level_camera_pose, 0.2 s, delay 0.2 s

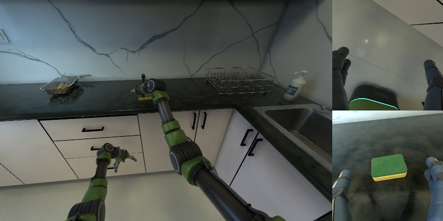R -143 354 768, -12 48 87, 99 1 13, 126, tips 0 -75 146, 12 74 147, -12 74 146. L -291 843 560, 2 100 10, 87 -7 49, 126, tips 0 75 145, 12 -74 147, -12 -74 147. Camera 1296, 0 55 83, 100 0 0
R464589442488548587599501513126t500500500i500500500m500500500 L427711390502600510587493549126t500500500i500500500m500500500

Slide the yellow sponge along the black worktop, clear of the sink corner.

R466576431488548587599500513126 L427711390502599510587493549126
